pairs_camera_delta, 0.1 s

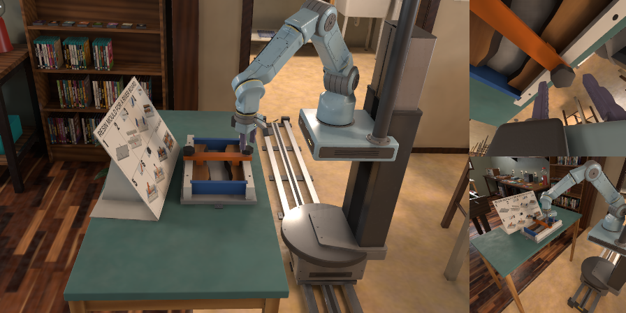R 28 -35 1356, -6 86 51, 53 -40 75, 50. Base. Camera 1555, 5 -87 -49

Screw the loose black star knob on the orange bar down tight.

position x=+3 y=-3 z=+2 rotation rx=+2.0 ry=-10.8 rz=-2.1 | base forward=+0 left=+0 turn_left=+0.0
